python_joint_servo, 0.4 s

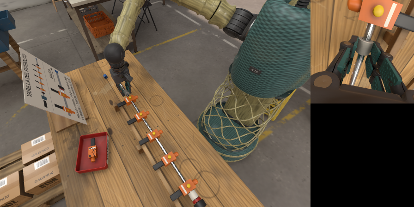R joints 130 55 40 101 110 72 -46, 737 -413 91, 0 0 -100, 98 -19 0, 26. Torso joints 565. Base. Camera 983 158 734, -38 -48 -79, -75 66 -4
arm.servo_j([2.273, 0.956, 0.701, 1.755, 1.915, 1.262, -0.811])
arm.gripper.move(0.026)
torso.move(0.565)
base.move(0.000, 0.000, 0.000)

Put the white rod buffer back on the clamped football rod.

arm.servo_j([2.257, 0.918, 0.715, 1.760, 1.931, 1.248, -0.777])
arm.gripper.move(0.001)
